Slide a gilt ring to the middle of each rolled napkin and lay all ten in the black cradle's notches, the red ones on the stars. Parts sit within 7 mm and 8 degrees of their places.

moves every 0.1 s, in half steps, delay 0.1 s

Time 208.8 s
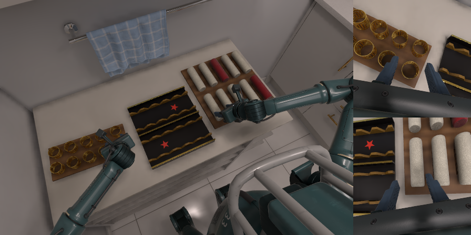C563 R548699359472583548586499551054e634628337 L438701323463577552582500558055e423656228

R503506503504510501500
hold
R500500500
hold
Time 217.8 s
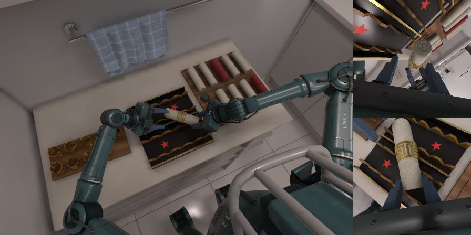C563 R518693341446582520535500594038e619624342 L488687340573562528529434569055e434666253

R519514488498534499500e486502504 L440518477508500537500
R519512490498534499500 L441518475508500537500
R519512488500534500500 L439516474508500539500
R519512488500534500500 L438516476506500538500
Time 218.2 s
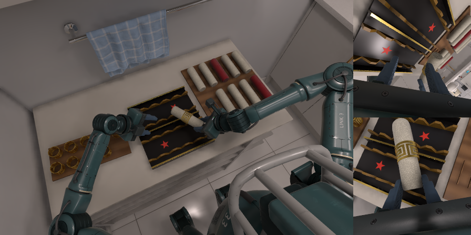C563 R523696339453582533558500582038e616625342 L475691335554578533547440565055e429661245

R521512488500534500500 L438516476506500536500
R521514488500534500500e471504505 L440514477508500537500
R522516486500534500500e467502503 L438514476508500537500
R522516486500534500500 L438512476508500537500
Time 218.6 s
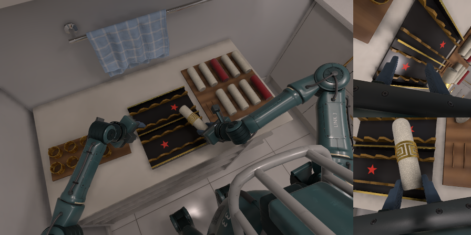C563 R527699336463582544577500564038e612627344 L462694329530588537562452562055e426657238

R520518486500532500500 L442512477507500534500
R517520487500528500500 L449510482506500532500
R514518490500520500500 L464508487505500523500
R510512495500514500500 L479504493504500514500
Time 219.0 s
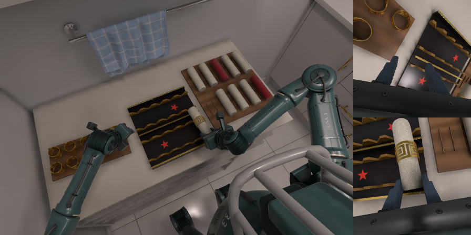C563 R531702334473582551589500546038e605630345 L450697325509590542572465560055e424656231

R505506498 L489502494
Le499492497
L500500500
hold
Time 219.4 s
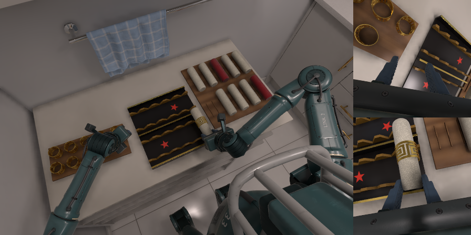C563 R532704333476582552591500542038e603631345 L448697324505590543573467560055e423655229

R500502500 L500502500499500502500
R500508500 L494504498501500504500
R500516500 L484506497501500509500
R500528500 L470512494503500516500
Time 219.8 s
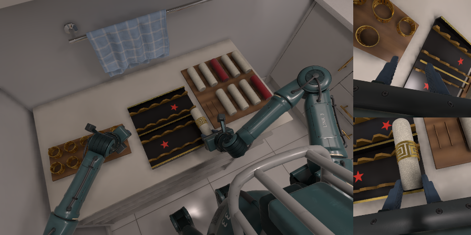C563 R532705333476582552591500542038e603632345 L447697324503590543574469560055e423654229

R499538502e485520501 L459518490507500524500
R499538502 L451520489507500528500
R500532500500500500500 L449520488506500530500
R501524498 L449518488506500530500
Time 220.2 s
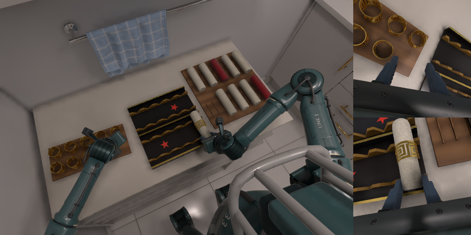C563 R532713333476582552591500542038e601636346 L438701322487587547579480558055e423655225

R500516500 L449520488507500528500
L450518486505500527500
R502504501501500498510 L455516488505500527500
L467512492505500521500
